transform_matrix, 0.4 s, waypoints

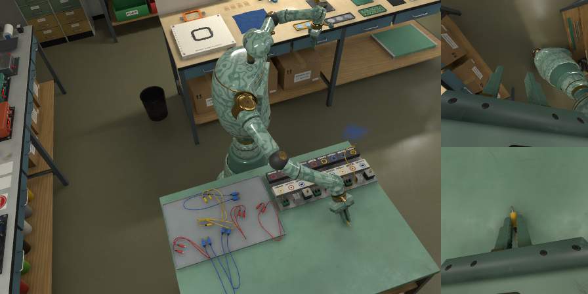R 598 -563 16, 39 -43 -81, -75 -66 -1, 10. L 359 500 265, 0 0 -100, -23 -97 0, 41. Base. Camera 330 -1488 1640, -21 61 -77, 97 22 -9
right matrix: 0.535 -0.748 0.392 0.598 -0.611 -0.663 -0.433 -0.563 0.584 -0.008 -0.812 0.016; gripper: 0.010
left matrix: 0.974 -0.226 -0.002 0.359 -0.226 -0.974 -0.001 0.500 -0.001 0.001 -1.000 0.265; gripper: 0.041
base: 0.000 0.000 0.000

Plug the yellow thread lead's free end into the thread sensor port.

right matrix: 0.536 -0.748 0.392 0.598 -0.612 -0.664 -0.430 -0.562 0.582 -0.009 -0.813 0.029; gripper: 0.000
left matrix: 0.974 -0.225 0.000 0.359 -0.225 -0.974 0.000 0.499 0.000 0.000 -1.000 0.265
